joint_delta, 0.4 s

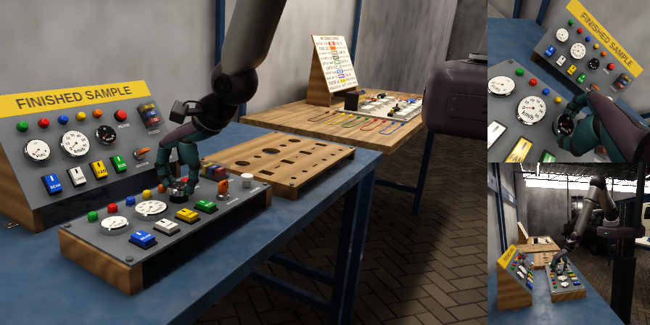R joints -39 60 -16 104 27 -16 7, 542 192 48, 1 -2 -100, 100 1 1, 39, tips 16 20 124, 24 73 125, 6 73 125, -10 43 56, -22 41 51. Torso joints 866. Base. Camera 58 682 335, 53 -78 -33, -82 -57 4

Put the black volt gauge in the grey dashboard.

R508519510491493487502485t502525493i498487498m500488497r500500500l500500500 B500500500
